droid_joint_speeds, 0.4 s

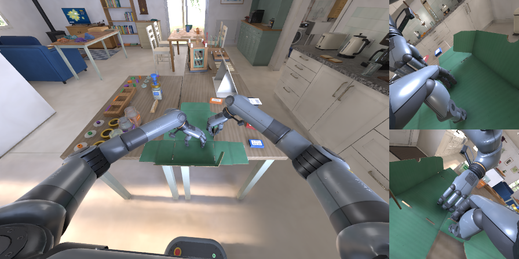R joints 56 33 -47 70 91 -72 -59, 637 -68 884, 5 -1 -100, -5 100 -2, 0, tips 16 38 123, 24 53 124, 6 53 124, -13 52 121. L joints 49 36 -52 83 86 -63 -46, 584 36 839, -1 -1 -100, -5 100 -1, 66, tips 18 -4 123, 27 -86 125, 6 -87 125, -16 -86 121. Torso joints 663. Base. Head 4 45. Camera 126 6 1421, 70 5 -71, 7 -100 0

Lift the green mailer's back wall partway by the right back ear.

[-0.17, 0.26, -0.17, 0.66, -0.36, 0.28, 0.55, 1.00, 0.000, 0.000, 0.000, 0.000, 0.000, 0.000, 0.000, 0.000, 0.000, 0.000, 0.000, 0.000, 0.00, 0.00, 0.00, 0.00, 0.00, 0.00, 0.00, 0.47, -0.003, -0.006, 0.000, 0.000, 0.000, 0.000, 0.000, 0.000, 0.000, 0.000, 0.000, 0.000, 0.000, 0.000, 0.000, 0.000, 0.00, 0.00]
